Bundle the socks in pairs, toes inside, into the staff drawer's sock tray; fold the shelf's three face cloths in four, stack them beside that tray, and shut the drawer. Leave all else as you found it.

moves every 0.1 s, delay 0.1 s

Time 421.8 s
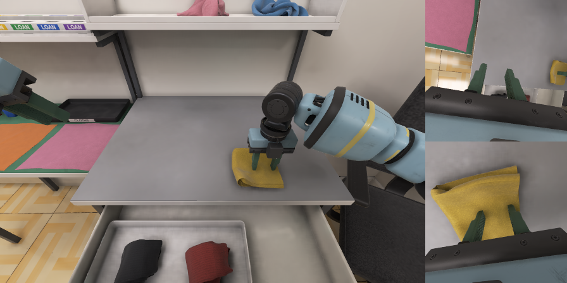C542 R538605331500600499600500500045e599559285 L419556325522587545597478495037e363533242 E500542

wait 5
R500502500
R500503500
R500503500
R500504501500500500490
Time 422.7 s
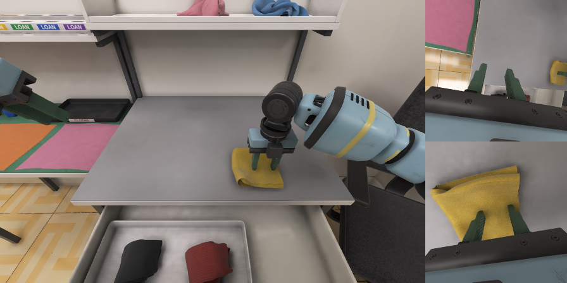C542 R537605331500600500600500500045e599559285 L419556325522587545597478495037e363533242 E500542

R499504500500500500490
R498504500500499500490
R497504500500499501492
R497504500500500501490
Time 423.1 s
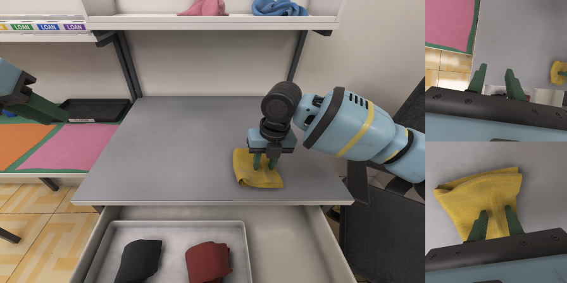C542 R537605331501600500600499501028e599559285 L419556325522587545597478495037e363533242 E500542

R498504500500500500492
R497504500500500500490
R497504499
R498504499499500501492
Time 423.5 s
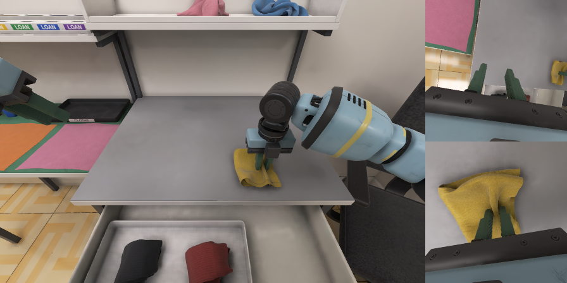C542 R536605331501600500600499501015e598559285 L419556325522587545597478495037e363533242 E500542

R497504500499500501493
R497504500500500500495
R496504500500500500495
R497504499500500500495
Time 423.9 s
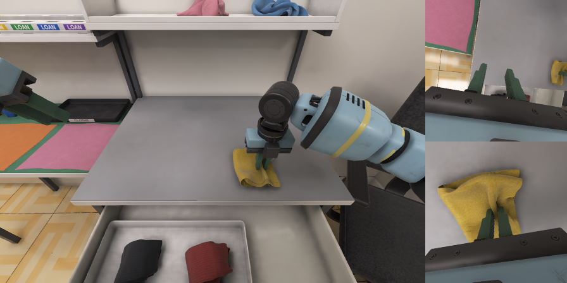C542 R536605331501600500600499500009e598559286 L419556325522587545597478495037e363533242 E500542

R498504499499500500495
R499504499499499500495
hold
R499504500500500501500
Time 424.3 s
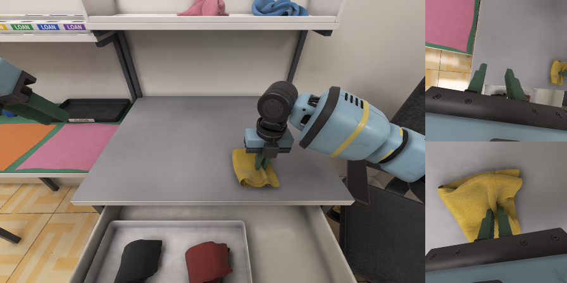C542 R535605331501600500600499501009e597559286 L419556325522587545597478495037e363533242 E500542

hold
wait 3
R499501499
R499497499
R499492499
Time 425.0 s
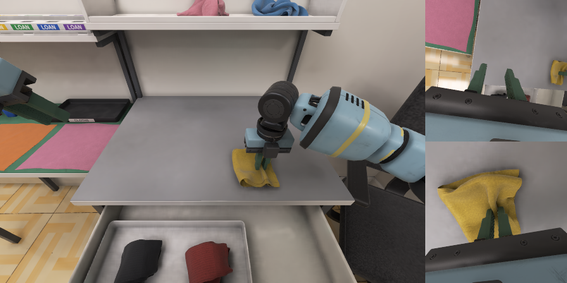C542 R535605331500600500600500501009e597559286 L419556325522587545597478495037e363533242 E500542

R500487499
R500484499
R500483499
R500484499
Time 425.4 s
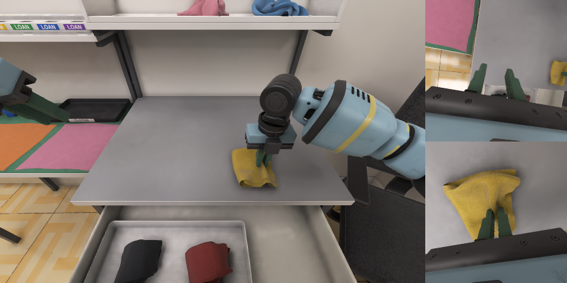C542 R535600331500600500600500501009e598557286 L419556325522587545597478495037e363533242 E500542

R501486499
R501489499
R501491500
hold
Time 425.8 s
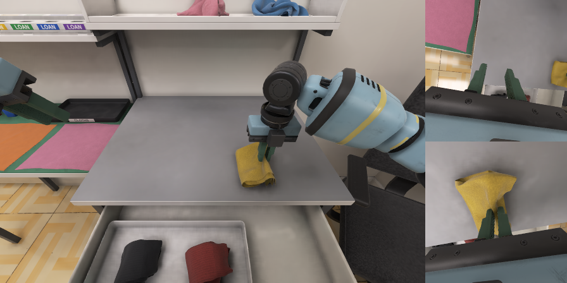C542 R536594330500600500600500501009e598554286 L419556325522587545597478495037e363533242 E500542

hold
hold
hold
hold
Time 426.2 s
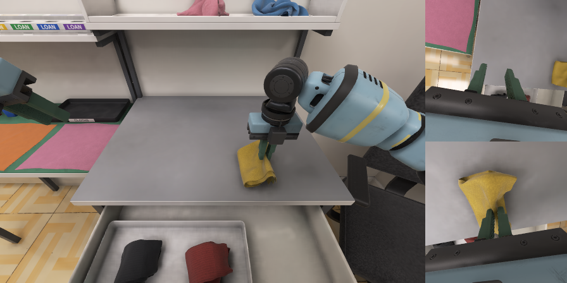C542 R536593330500600500600500501009e597554286 L419556325522587545597478495037e363533242 E500542

R500493498
R501485497e503485500
R502478494e506476499
R502475491e506474498
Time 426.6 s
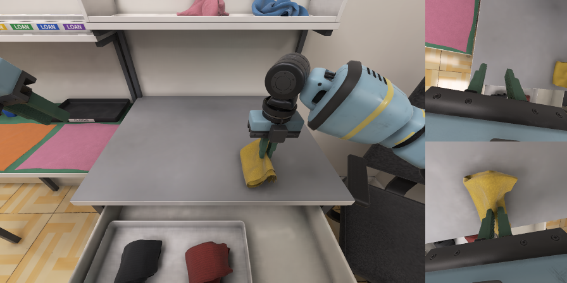C542 R536590330500600500600500501009e598551286 L419556325522587545597478495037e363533242 E500542

R502478488e508477496
R502483485e509484495
R502491481500500499500e509492495
R502496478500500498500e510491494
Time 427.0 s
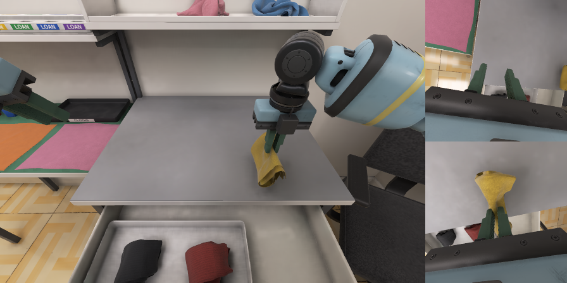C542 R537581325500600500600500501009e601542285 L419556325522587545597478495037e363533242 E500542

R502499473499500497500e509487494
R502499469499500497500e509490494
R501499467500500497500
R501499466500500498500
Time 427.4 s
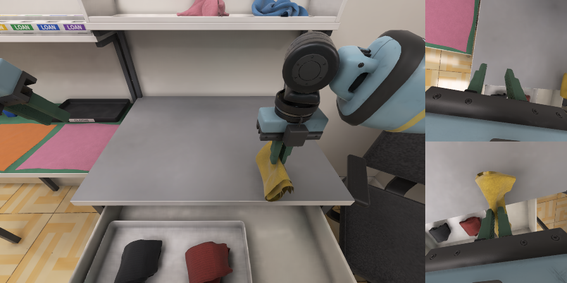C542 R538580313504600500600496501009e606538282 L419556325522587545597478495037e363533242 E500542

R501499466499500498500e506492495
R500500467499500497500e505485495
R500501470500500496500e502488497
R500504472500500496500e500493499
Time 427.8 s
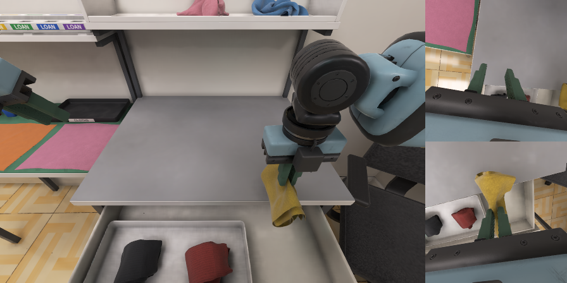C542 R538579299508600500600492501009e609534280 L419556325522587545597478495037e363533242 E500542

R500510471499500496500
R500515471499500496500
R500520473499500495500
R500523477500500495500
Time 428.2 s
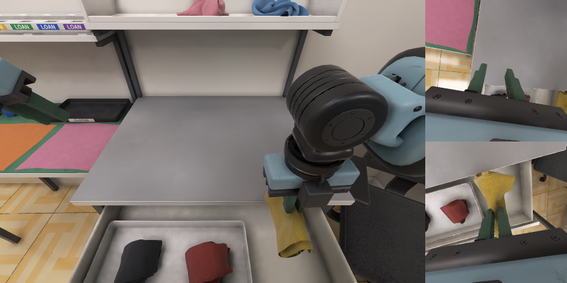C542 R538583286514599500599486500009e608533280 L419556325522587545597478495037e363533242 E500542

R499525483500500495500
R499525489500500495500
R499526493500500495500
R500527496500500495500
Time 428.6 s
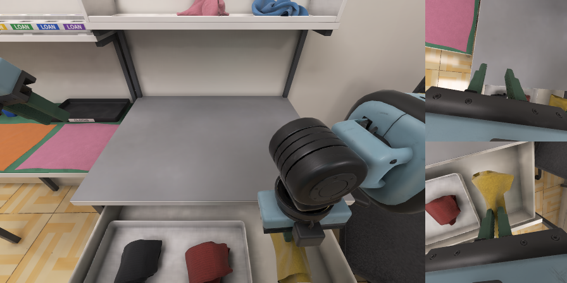C542 R538594279522598500598478500009e604538283 L419556325522587545597478495037e363533242 E500542

R500527498500500495500e490511506
R500525499500500496500e490510505
R500521499500500497500
R500516500500500497500
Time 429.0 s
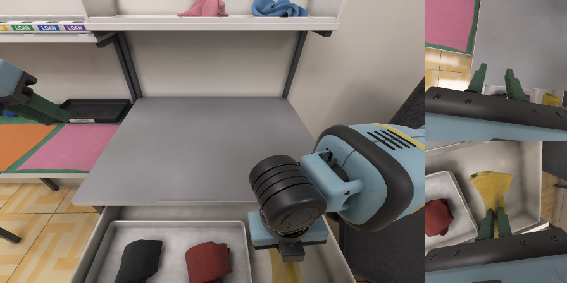C542 R538606277529596500596471500009e599543286 L419556325522587545597478495037e363533242 E500542

R500508500
hold
hold
hold
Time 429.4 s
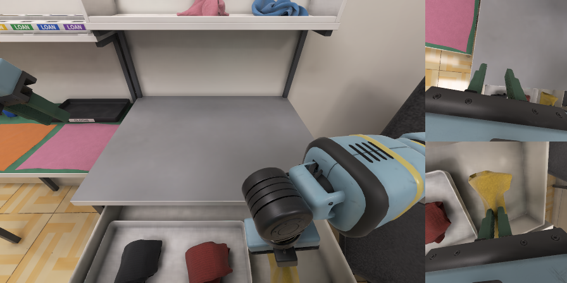C542 R538610277531595500595469500008e597546287 L419556325522587545597478495037e363533242 E500542

hold
hold
E493509
E477529
E462549
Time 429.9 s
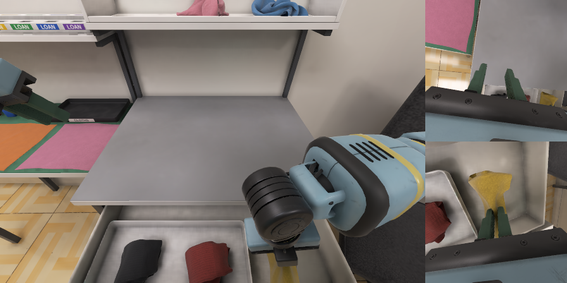C542 R538609277531595500595469501008e597545287 L419556325522587545597478496037e363533241 E500542

E459554
E471539
hold
hold
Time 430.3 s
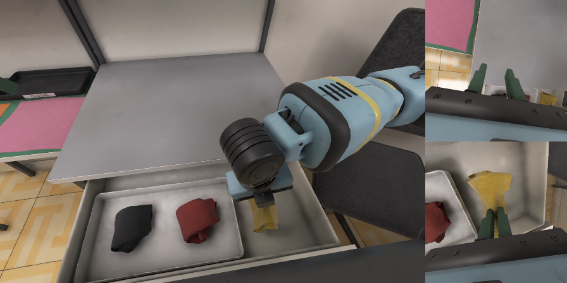C553 R530605284531595505594469515008e587541303 L405551313515587548597478510037e362528222 E491554

hold
hold
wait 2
R501504501
R503509501
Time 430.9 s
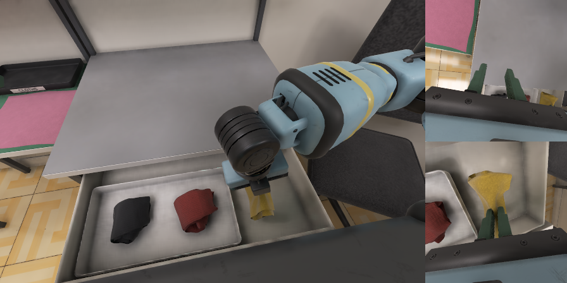C555 R529605285530595505594469517008e586541305 L404551312514587548597478512037e362528220 E490555

R506514501
R508516501
R511515502
R514513503
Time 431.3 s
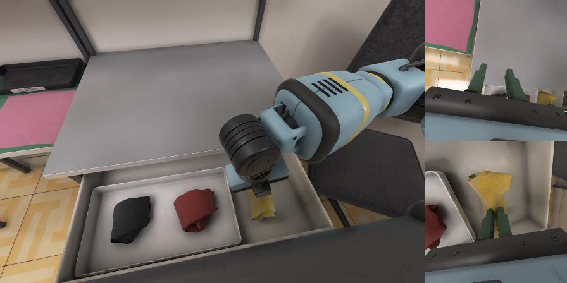C555 R531610286530595505594469517008e588544304 L404551312514587548597478512037e362528220 E490555

R518512503
R520511503
R521510503
R521509504e521500491
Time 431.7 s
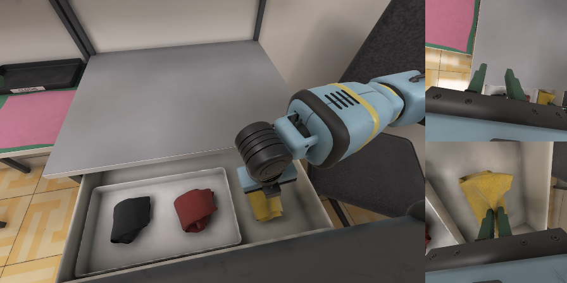C555 R538615287530595505594469517008e596546301 L404551312514587548597478512037e362528220 E490555

R520507504e520499491
R517506503e518499492
R514505502
R510503502
